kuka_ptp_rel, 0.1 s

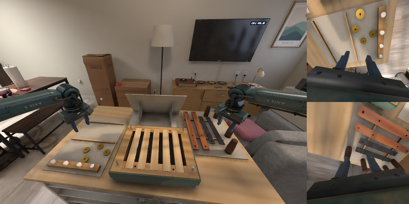R joints 108 55 -118 87 -88 77 -90, 523 -377 190, 8 -12 -99, 87 50 1, 50. L joints 96 58 -100 87 -95 85 -90, 516 385 191, 7 13 -99, -87 49 0, 50. Torso joints 411. Base. Camera 120 1 582, 86 1 -52, 1 -100 0

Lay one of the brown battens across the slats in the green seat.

L: PTP_REL {A1 -0.02, A2 -0.01, A3 0.00, A4 -0.06, A5 0.01, A6 -0.02, A7 -0.04}
SET_base({forward 0.3, left -12.8, turn_left 1.93})
